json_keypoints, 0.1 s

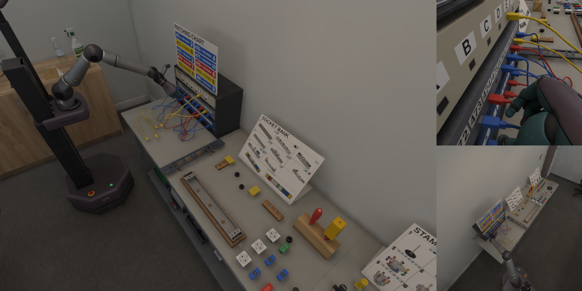R 731 -277 938, 61 -2 -79, -2 -100 1, 13, tips 11 28 124, 15 69 125, 7 44 67, -10 41 60, -22 40 54. Base. Camera 160 -1588 1842, 40 59 -70, 84 -55 2
{"arm": {"points": [657.5, -274.7, 1033.1, 731.3, -260.1, 938.1, 730.6, -293.3, 938.3], "thumb": [11.3, 28.4, 123.7], "index": [14.8, 68.9, 125.2], "middle": [6.7, 44.1, 67.3], "ring": [-10.1, 41.5, 59.5], "little": [-22.2, 40.4, 53.9]}, "base": [0.0, 0.0, 0.000]}

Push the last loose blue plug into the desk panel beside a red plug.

{"arm": {"points": [658.1, -275.1, 1033.4, 731.2, -260.0, 938.0, 730.5, -293.3, 938.0], "thumb": [14.3, 27.3, 123.9], "index": [15.0, 67.3, 125.1], "middle": [6.7, 44.5, 68.9], "ring": [-10.1, 40.2, 63.8], "little": [-21.1, 39.7, 56.7]}, "base": [-0.2, 0.0, 0.000]}
